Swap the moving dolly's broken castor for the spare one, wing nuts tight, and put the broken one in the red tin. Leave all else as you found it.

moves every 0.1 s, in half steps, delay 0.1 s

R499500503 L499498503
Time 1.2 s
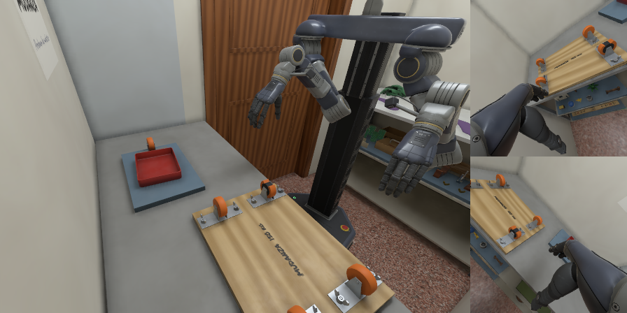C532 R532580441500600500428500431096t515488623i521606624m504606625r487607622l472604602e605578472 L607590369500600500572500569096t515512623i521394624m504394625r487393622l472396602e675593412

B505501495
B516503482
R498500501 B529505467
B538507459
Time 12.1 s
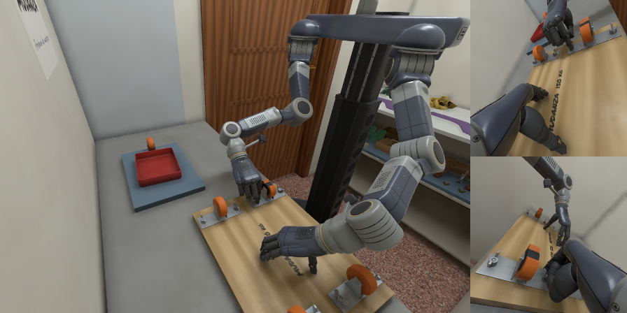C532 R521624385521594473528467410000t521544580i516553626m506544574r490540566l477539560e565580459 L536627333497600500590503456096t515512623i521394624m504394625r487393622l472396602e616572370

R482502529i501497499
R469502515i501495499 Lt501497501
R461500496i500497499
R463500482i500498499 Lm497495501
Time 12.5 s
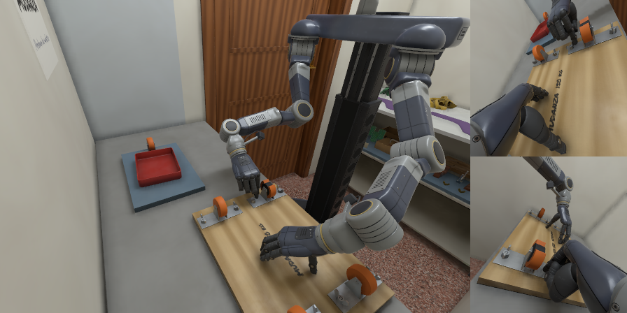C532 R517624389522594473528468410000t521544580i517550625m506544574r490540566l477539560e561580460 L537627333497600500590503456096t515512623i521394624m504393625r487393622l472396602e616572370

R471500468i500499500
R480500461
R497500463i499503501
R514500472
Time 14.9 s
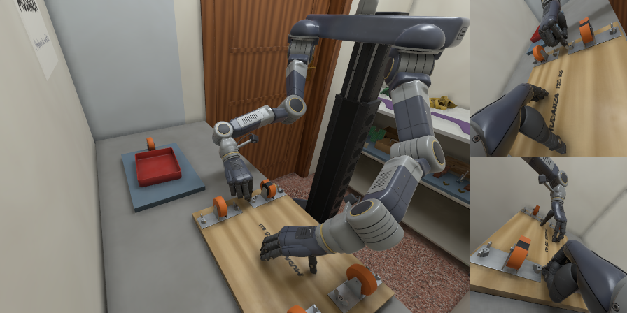C532 R513624383521594473528468410000t521544580i518545623m506544574r490540566l477539560e555576458 L537626333496600500590503456096t515512623i521394624m504394626r487393622l472396602e616572370

R510500481 Lm497494500
R523500487i499506501 Lt501496501
R531502499
R534502516i499506501 Lt501495501m496493499
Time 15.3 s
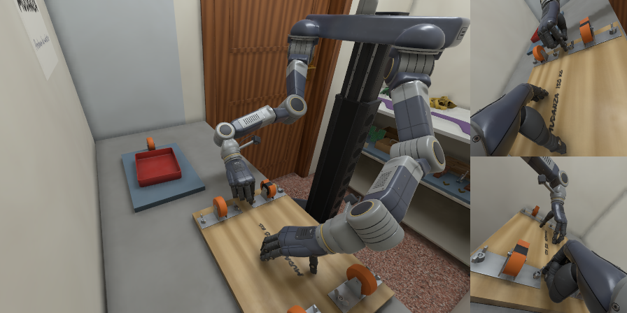C532 R516624380521594473528468410000t521544580i518546624m506544574r490540566l477539560e558577458 L537626333496600500590504456096t515512623i521394624m504394626r487393622l472396602e616572370

R528502530i499507502e542520509
R517502539i499507501 Lt501494501m496494499
R502504540i499505501 Lt501494502
R483502532 Lt501494502
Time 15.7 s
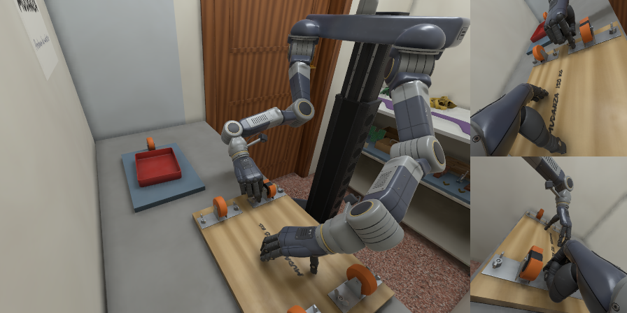C532 R521624386521594473528467410000t521544580i517552626m506544574r490540566l477539560e565581460 L537627333497600500590503456096t515511623i521394624m504392625r487393622l472396602e616572369

R470502517i499501500
R462500498 Lt501495501
R463500482i499500500 Lt501496500m496495501
R466500468i500501500 Lt501497500m496496501
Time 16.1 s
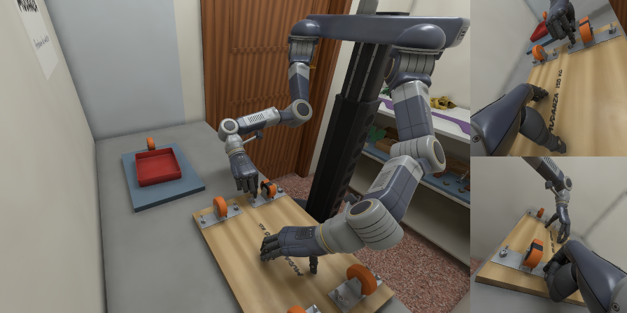C532 R517624389522594473528468410000t521544580i517550625m506544574r490540566l477539560e561580460 L537627333497600500590502456096t515511623i521394624m504393625r487393622l472396602e616572369

R476500461i499502501
R496500459
R512500468 Lt501496501
R525500484
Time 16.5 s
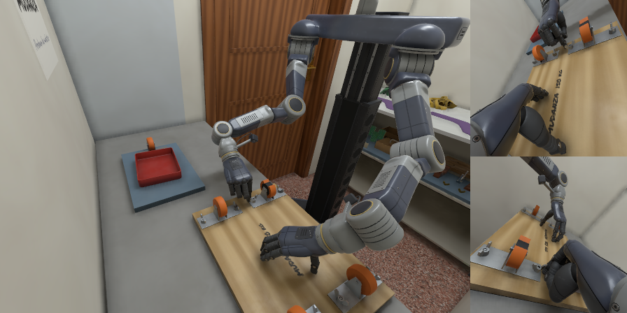C532 R513624381522594473528468410000t521544580i517546624m506544574r490540566l477539560e555575457 L537626333497600500590503456096t515512622i521394624m504393625r487393622l472396602e616572369

R535502501i499505501
R533502518
R526502531i499504501e542520509
R513500536i500499500
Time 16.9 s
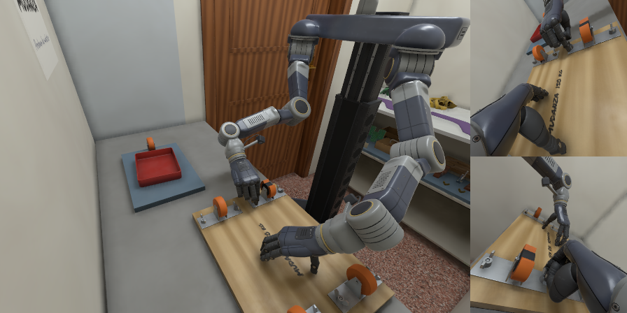C532 R520624383521594473528468410000t521544580i516553626m506544574r490540566l477539560e563579459 L537626333497600500590503456096t515512622i521394624m504393625r487393622l472396602e616572369

R500502537 Lm497496501
R483502528i501494498
R469502515i501491497
R461500496i501490497
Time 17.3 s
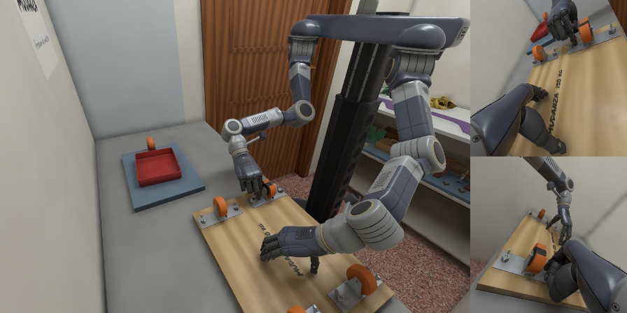C532 R519624389522594473528468410000t521544580i516553626m506544574r490540566l477539560e563581460 L537626333497600500590503456096t515512622i521394624m504393625r487393622l472396602e616572369

R461500483i501494498 Lm497497500
R466500468i501495498
R483500461i500501500
R499500466
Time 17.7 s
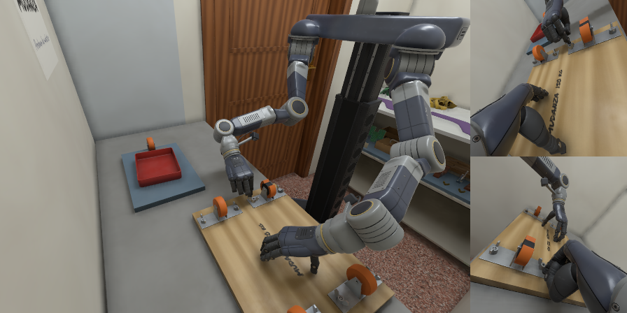C532 R513624386522594473528468410000t521544580i518545623m506544574r490540566l477539560e556578459 L537626333497600500590503456096t515512622i521394624m504393625r487393622l472396602e616572369

R513502474i499503502
R520500487 Lm496497501
R523500501
R518502508
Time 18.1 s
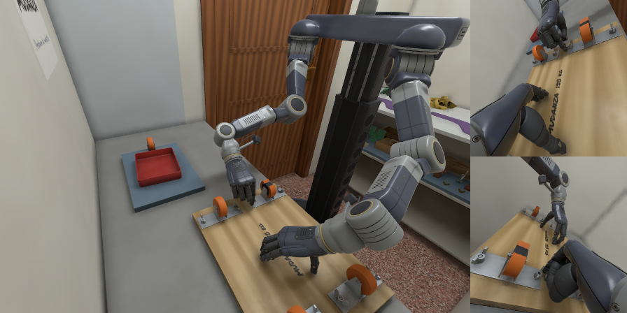C532 R516624380522594473528468410000t521544580i517548625m506544574r490540566l477539560e556576457 L537627333497600500590503456096t515512622i521394624m504393625r487393622l472396602e616572369

R512500509
R506498503
R500492496
R496478493e500486488 Lm497498501
